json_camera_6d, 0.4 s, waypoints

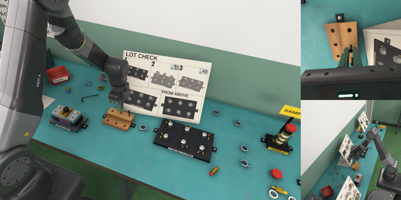R -142 36 900, -5 73 68, 35 -62 70, 9. Base. Camera 716, 5 -73 -68
{"arm": {"position": [-0.142, 0.036, 0.900], "rotation": [-0.936, -0.273, 0.220, 0.347, -0.623, 0.702], "gripper": 0.009}, "base": [0.000, 0.000, 0.000]}

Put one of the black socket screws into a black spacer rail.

{"arm": {"position": [-0.146, 0.000, 0.866], "rotation": [-0.936, -0.273, 0.221, 0.347, -0.624, 0.700], "gripper": 0.000}, "base": [0.000, 0.000, 0.000]}
